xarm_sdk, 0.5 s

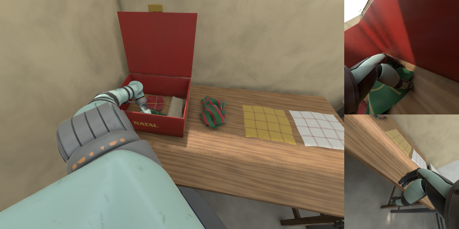R 458 -239 892, 0 0 -100, 84 54 0, 39, tips 13 13 104, 18 65 106, 3 66 106. L 199 566 822, -29 -13 -95, -32 95 -4, 49, tips 15 -14 106, 18 -68 107, 4 -83 105. Base. Head 54 49. Camera 54 63 1476, 36 54 -76, 81 -58 -3
right.set_servo_cartesian([457.9, -239.5, 892.1, -179.8, 0.0, 122.7])
right.set_gripper_position(415)
right.move_thumb(12.5, 13.3, 104.5)
right.move_index(18.0, 64.9, 105.8)
right.move_middle(3.4, 65.5, 105.6)
left.set_servo_cartesian([199.0, 565.8, 822.4, -177.8, -18.4, -162.1])
left.set_gripper_position(516)
left.move_thumb(14.6, -13.8, 106.5)
left.move_index(17.7, -67.8, 107.0)
left.move_middle(4.3, -82.9, 105.1)
base.move(0.0, 0.0, 0.0)
head.move(54.5, 48.6)

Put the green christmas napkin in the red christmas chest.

right.set_servo_cartesian([458.3, -238.9, 892.0, -179.8, 0.1, 122.7])
right.set_gripper_position(413)
right.move_thumb(12.7, 13.5, 104.5)
right.move_index(17.9, 65.0, 105.8)
right.move_middle(3.4, 65.0, 105.5)
left.set_servo_cartesian([197.9, 569.9, 819.7, -178.7, -18.2, -163.2])
left.set_gripper_position(403)
left.move_thumb(12.9, -15.3, 104.1)
left.move_index(17.7, -63.3, 105.0)
left.move_middle(3.4, -69.4, 104.9)
base.move(0.0, 0.2, 0.0)
